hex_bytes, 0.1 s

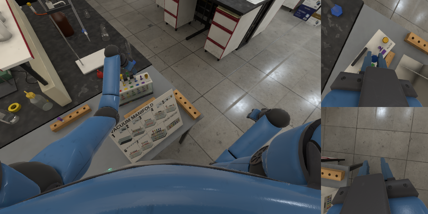R 507 660 295, 28 88 39, 81 0 -58, 36. L -175 636 614, 25 90 35, 82 -1 -57, 20. Base. Camera 885, 0 88 48, 100 0 0

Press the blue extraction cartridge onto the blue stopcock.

8008008008008008009D8800800800800800800A20800800800
